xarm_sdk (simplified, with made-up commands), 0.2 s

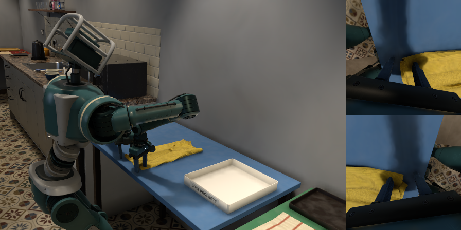R 289 -93 815, 6 3 -100, -94 -34 -7, 51. L 297 58 815, 6 -1 -100, 94 -34 6, 45. Base. Camera -413 -1198 1507, 59 74 -31, 79 -61 5
right.set_servo_cartesian([289.2, -93.4, 814.5, -176.0, 0.5, -69.7])
right.set_gripper_position(392)
left.set_servo_cartesian([297.0, 58.3, 814.7, 176.3, -0.5, 70.0])
left.set_gripper_position(346)
base.move(0.0, 0.0, 0.0)

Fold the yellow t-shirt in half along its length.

right.set_servo_cartesian([294.2, -91.7, 813.5, -176.0, 0.5, -69.8])
right.set_gripper_position(331)
left.set_servo_cartesian([300.8, 57.3, 813.8, 176.6, -0.3, 70.0])
left.set_gripper_position(274)
